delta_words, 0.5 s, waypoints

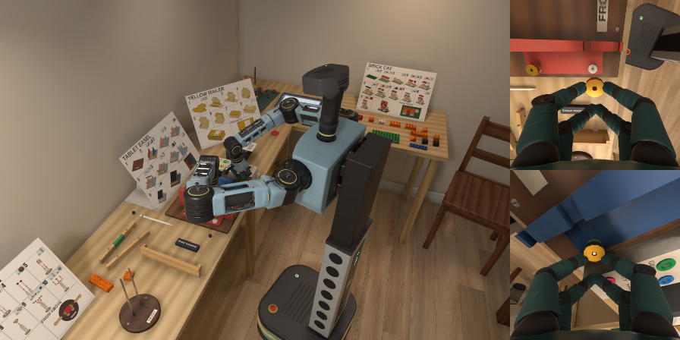R -41 1162 1359, 20 96 18, -67 0 74, 15, tips 18 -16 129, 19 15 129, -19 5 130, -19 -5 130. L -158 1071 1065, 0 100 0, 94 0 -35, 19, tips 19 17 130, 19 -18 130, -19 -3 131, -19 6 131. Base. Camera 1212, 1 64 77, 100 -1 0

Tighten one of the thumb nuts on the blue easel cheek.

R left 7 up 1 near 5 ccw 3 open 26t501486502i500514501m500520500r500481500 L left 2 down 1 near 1 tipaway 0 close 15t500472485i497540474m500539464r500461466 B500500500
